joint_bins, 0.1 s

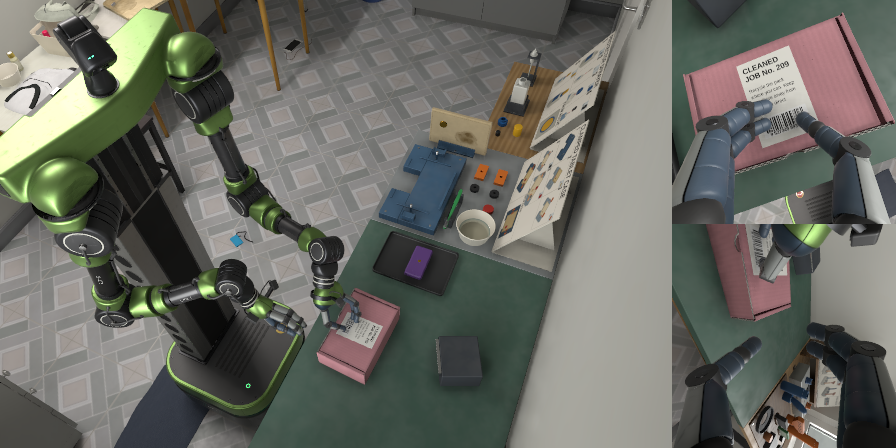R joints -28 -19 131 -9 -94 26, 454 -103 968, 86 1 -50, 50 0 86, 49, tips 0 -34 146, 12 33 147, -12 33 147. L joints -18 3 100 37 -80 68, 556 6 891, 56 -12 -82, -43 -89 -16, 26, tips 0 22 146, 12 -21 147, -12 -21 147. Torso joints 676. Base. Camera 921 -590 2323, -31 51 -81, 90 43 -7

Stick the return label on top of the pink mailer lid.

128 128 128 128 128 128 100 128 128 128 128 128 128 128 128 128 128 128 133 127 124 131 53 128 128 128 128 128 128 128 128 128 128 128 128 128
